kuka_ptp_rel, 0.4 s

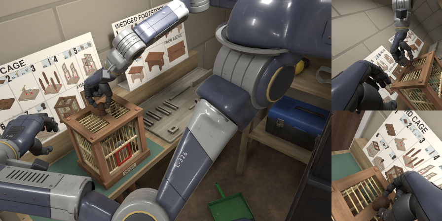R joints -7 88 -102 69 54 -63 74, 550 147 266, 4 0 -100, 96 27 4, 11, tips 13 29 124, 19 66 125, 7 45 70, -10 42 62, -22 41 56. L joints 67 56 -53 58 114 -90 -82, 518 356 307, 25 -51 -82, -37 73 -57, 34, tips 15 -22 124, 21 -71 126, 4 -71 126, -13 -72 122, -28 -74 109. Torso joints 755. Base. Camera -2 604 751, 44 -66 -61, -85 -52 -5

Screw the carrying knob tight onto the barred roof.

R: GRIP(17.0)
R: SET_thumb({thumb_x -0.7, thumb_y -15.6, thumb_z 3.0})
R: SET_index({index_x -3.1, index_y 15.1, index_z 2.8})
L: GRIP(34.9)
